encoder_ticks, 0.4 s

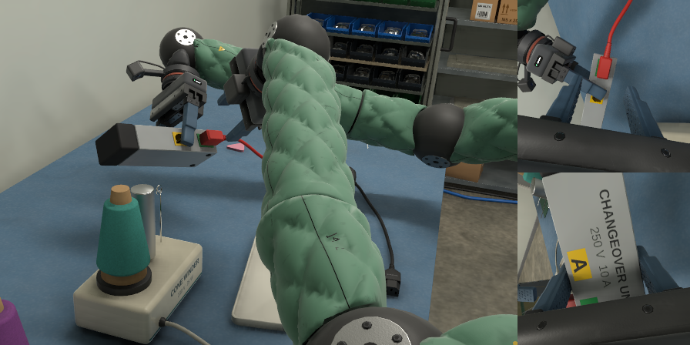R joints 60 34 -32 59 -79 105 -28, 948 -359 142, -16 78 -60, 69 -35 -64, 71. L joints 75 4 -72 88 -134 66 -62, 847 -336 214, 52 -52 -68, -38 57 -73, 52. Torso joints 665. Camera 646 565 529, 15 -90 -40, -98 -19 5
2730,2439,1684,2718,1154,3242,1728,71,2904,2092,1231,3045,528,2803,1348,52,665

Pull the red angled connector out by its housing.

2730,2440,1685,2719,1156,3243,1729,61,2903,2090,1231,3039,528,2798,1347,52,665
